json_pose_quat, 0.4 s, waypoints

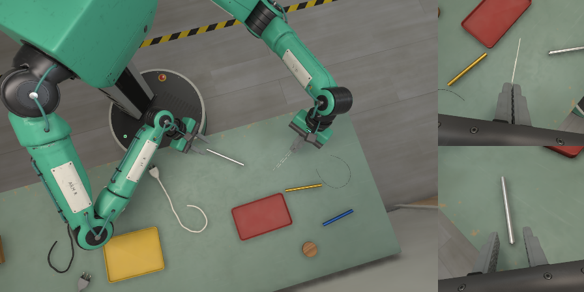R 432 -117 867, 68 6 -73, 9 -100 1, 34. L 700 7 973, -2 -50 -87, -97 21 -10, 1. Camera 566 -242 1824, -9 16 -98, 87 49 0
{"right": {"position": [0.432, -0.117, 0.867], "rotation": [0.014, -0.929, -0.044, -0.367], "gripper": 0.034}, "left": {"position": [0.700, 0.007, 0.973], "rotation": [0.166, 0.598, -0.759, 0.197], "gripper": 0.001}}

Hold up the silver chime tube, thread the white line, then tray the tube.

{"left": {"position": [0.691, -0.029, 0.967], "rotation": [0.205, 0.668, -0.688, 0.199], "gripper": 0.005}}
